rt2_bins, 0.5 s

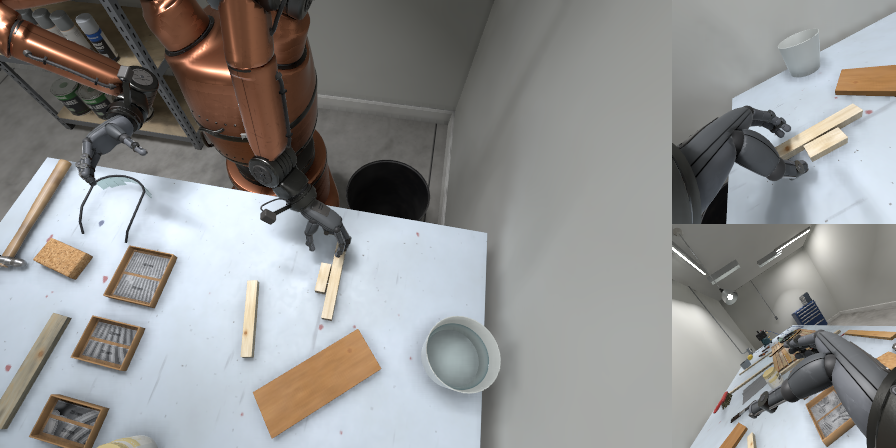R 478 -39 260, 67 74 -1, 74 -66 12, 81, tips 13 -10 103, 18 89 104, 3 90 105, -11 90 102. L 490 344 62, 44 2 -90, 6 -100 0, 45, tips 12 -10 104, 20 -67 105, 5 -70 105, -8 -34 55. Camera 755 460 749, -43 -14 -89, -22 97 -5

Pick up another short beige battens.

0 128 128 128 128 128 128 0 128 128 128 128 128 128 128 128 128 128 128 128 184 52 140 128 108 152 114 128 128 128 128 128 128 128 128 128 128 128 128
